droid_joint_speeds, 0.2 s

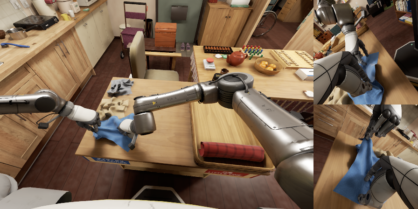R joints 73 17 -89 102 -139 51 -128, 410 171 17, 0 0 -100, 47 88 0, 21, tips 14 25 134, 17 78 135, 7 47 78, -11 44 70. L joints 45 93 -72 133 106 -35 -51, 406 325 82, 0 0 -100, -9 100 0, 0, tips 17 -40 135, 18 -55 136, 7 -48 68, -11 -47 60. Torso joints 745. Base. Camera 131 8 638, 63 4 -77, 7 -100 0

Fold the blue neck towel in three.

[0.01, 0.00, 0.01, 0.02, 0.01, 0.02, 0.01, 0.80, 0.000, 0.000, 0.000, 0.000, 0.000, 0.000, 0.000, 0.000, 0.000, 0.000, 0.000, 0.000, 0.00, 0.00, 0.00, 0.00, 0.00, 0.00, 0.00, 1.00, 0.000, 0.000, 0.000, 0.000, 0.000, 0.000, 0.000, 0.000, 0.000, 0.000, 0.000, 0.000, 0.000, 0.000, 0.000, 0.00]
